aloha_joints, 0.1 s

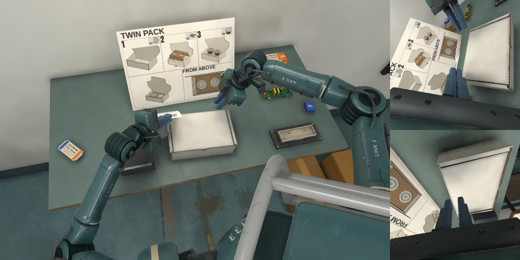R joints 94 27 -100 74 -70 66 -42, 563 -65 146, 5 38 -92, -100 8 -1, 13. L joints 30 41 -25 117 -115 58 -71, 515 122 192, 57 -67 -48, -62 3 -78, 0. Torso joints 426. Base. Camera 67 185 930, 46 -16 -87, -24 -97 5
[0.530, 0.721, -0.435, 2.040, -2.005, 1.016, -1.247, 0.00, 1.645, 0.463, -1.739, 1.297, -1.219, 1.148, -0.736, 0.12, 0.426, 0.000, 0.000, 0.000]

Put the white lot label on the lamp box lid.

[0.634, 0.563, -0.560, 1.994, -2.147, 1.076, -1.137, 0.00, 1.647, 0.464, -1.738, 1.298, -1.217, 1.149, -0.736, 0.12, 0.425, 0.000, 0.000, 0.000]
